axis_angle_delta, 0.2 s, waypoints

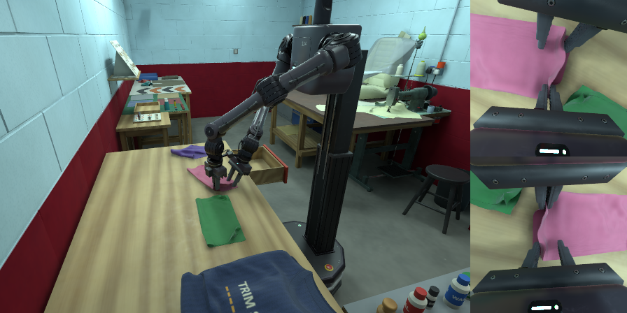R 456 49 821, 41 -5 -91, 38 -90 22, 36. L 537 84 826, -2 -9 -100, -43 90 -7, 4. Base. Camera 689 1115 1463, -21 -88 -42, -97 23 0

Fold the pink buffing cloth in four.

right position: 0.0 0.0 -0.1; rotation: -0.90 0.38 0.21 0.1; gripper: 3.6
left position: 0.2 0.1 -0.1; rotation: -0.73 -0.28 0.63 0.3; gripper: 0.6
base: 0.0 -0.1 0.0
